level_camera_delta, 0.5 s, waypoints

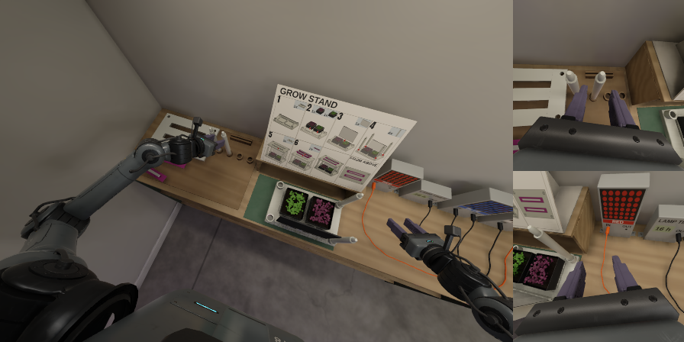R 497 649 58, 0 71 71, 100 0 0, 50. L -164 647 387, 36 71 61, 86 0 -50, 40. Base. Head 20 69. Camera 854, 0 93 36, 100 0 0

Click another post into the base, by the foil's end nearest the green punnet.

R500500500 L521526535500499500500 B500500500
